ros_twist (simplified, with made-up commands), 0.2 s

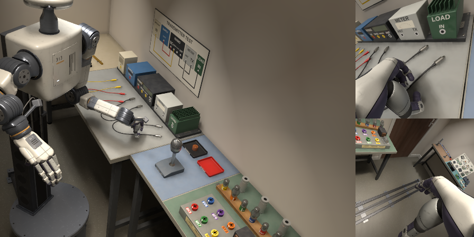R 423 -479 436, 0 0 -100, 100 0 0, 96, tips 15 -12 123, 21 106 124, 4 106 125, -13 107 122, -28 104 102. L 379 298 41, 22 11 -97, 18 -98 -7, 14, tips 17 -27 106, 17 -68 108, 6 -43 75, -10 -40 66, -21 -39 59. Base. Camera 1001 -1082 1270, -24 78 -58, 90 41 17

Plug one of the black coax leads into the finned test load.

right_twist: {linear: {x: 0.000, y: 0.000, z: 0.000}, angular: {x: 0.00, y: 0.00, z: 0.00}}
right_gripper: {position: 0.096}
right_thumb: {thumb_x: 0.000, thumb_y: 0.000, thumb_z: 0.000}
right_index: {index_x: 0.000, index_y: 0.000, index_z: 0.000}
right_middle: {middle_x: 0.000, middle_y: 0.000, middle_z: 0.000}
right_ring: {ring_x: 0.000, ring_y: 0.000, ring_z: 0.000}
right_little: {little_x: 0.000, little_y: 0.000, little_z: 0.000}
left_twist: {linear: {x: 0.074, y: 0.088, z: -0.010}, angular: {x: 0.00, y: 0.00, z: 0.26}}
left_gripper: {position: 0.014}
left_thumb: {thumb_x: 0.000, thumb_y: 0.000, thumb_z: 0.000}
left_index: {index_x: 0.000, index_y: 0.000, index_z: 0.000}
left_middle: {middle_x: 0.000, middle_y: 0.000, middle_z: 0.000}
left_ring: {ring_x: 0.000, ring_y: 0.000, ring_z: 0.000}
left_little: {little_x: 0.000, little_y: 0.000, little_z: 0.000}
cmd_vel: {linear: {x: 0.000, y: 0.000}, angular: {z: 0.00}}
